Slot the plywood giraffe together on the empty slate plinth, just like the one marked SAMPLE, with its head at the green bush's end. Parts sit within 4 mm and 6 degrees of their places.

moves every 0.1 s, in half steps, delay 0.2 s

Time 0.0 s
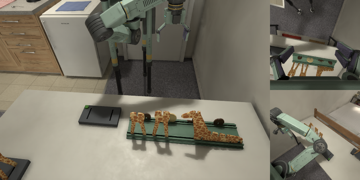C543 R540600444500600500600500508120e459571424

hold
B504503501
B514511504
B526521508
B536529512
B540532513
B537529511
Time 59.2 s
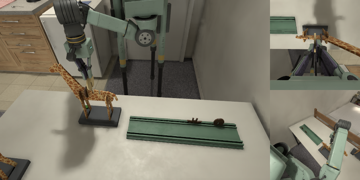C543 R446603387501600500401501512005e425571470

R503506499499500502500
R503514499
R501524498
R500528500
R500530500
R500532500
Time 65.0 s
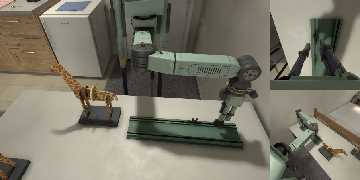C543 R591650367500600500487500401030e503588389

R496512498
R495524497503498499488
R495528497
R498520499
R500514500
hold
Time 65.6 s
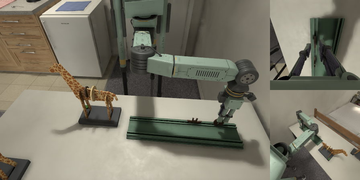C543 R590654367500600501488501401022e502590389

R500504500
R500502500500500500482
R500500500
hold
hold
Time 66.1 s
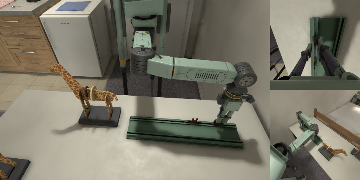C543 R590656367500600501488501401017e502591388

hold
hold
hold
hold
R497480501500502500500
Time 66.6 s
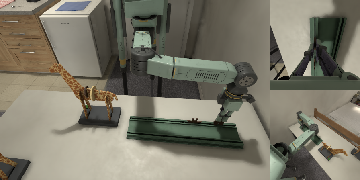C543 R590656367500600501488501401005e502591388

R490460502500506500500
R464448505500514500500e465478507
R436452508500524500500
R412452510500530500500
R402452514502534501500
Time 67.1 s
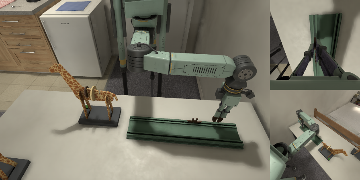C543 R585648368501600500481500402005e499588389

R394454514502536501500
R393456514502536501500
R394458514502534501500
R394458514502534501500
R393458514502536501500
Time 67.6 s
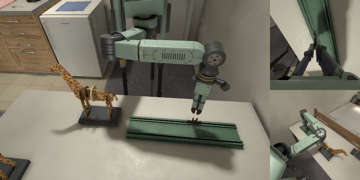C543 R558635371501600499451500413005e474580398

R393460514502536501500
R390462514501536503500
R390462514502536501500
R393462514502534501500
R390464514502536501500
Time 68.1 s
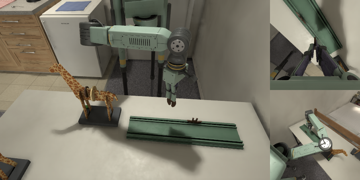C543 R530625375501600499426500433005e451573415

R390464514502536501500e446496578
R393464514502536501500
R390466514502536501500
R390468514502534501500
R388468514502536501500
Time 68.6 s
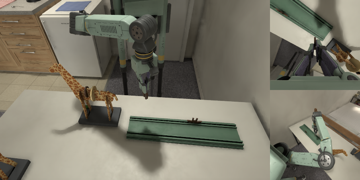C543 R502615379501600499408501460005e435572436

R390468514502536501500
R390470514501536503500
R391472513501534503500
R400478513501530503500
R412484510500528500500
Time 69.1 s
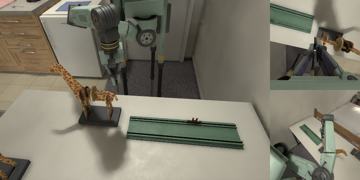C543 R472607383501600500400501491005e428570456

R431496508500522500500
R453506505499516502500
R477512502501508503500
R493514501
R500512500
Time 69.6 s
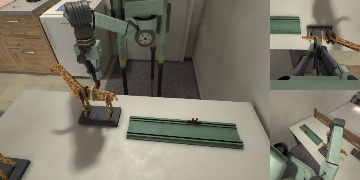C543 R453605385500600499401501512005e425571467

hold
hold
hold
R501510498
R504518497498500499500
R503524499
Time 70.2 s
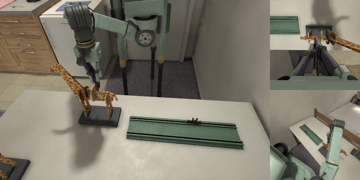C543 R453607385500600500401500512005e425572467

R500526500
R500530500
R500532500
R500534500
R500532500
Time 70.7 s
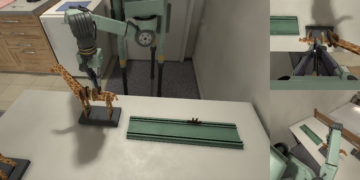C543 R454614385500600499401501512005e424575468

R500526500
R500520500
R500514500
R500508500
R500504500
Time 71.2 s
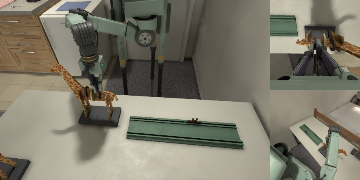C543 R454621385500600499401501512005e422578468

hold
hold
R500500500500500500510
R500500500500500500508
hold
hold
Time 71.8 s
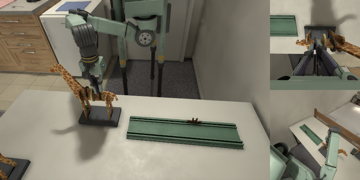C543 R454622385501600499401501512005e422579469

hold
hold
R505484498500498500500
R517470497497492501500
R541474494496482500500
R564490492493474501516
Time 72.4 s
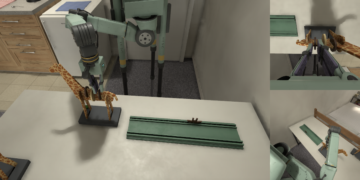C543 R454621385501600499401501512014e423578468

R582502487491468500500
R594506486489464499500
R597510486490462497500
R596514487490462497500
R598516486489462495500
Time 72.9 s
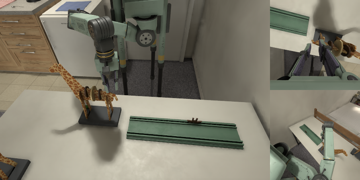C543 R472618382501600492401500487028e424577462

R596518487489462495500
R593520488491462496500
R596520487491462496500
R594522486490464493500
R596524487491462491500
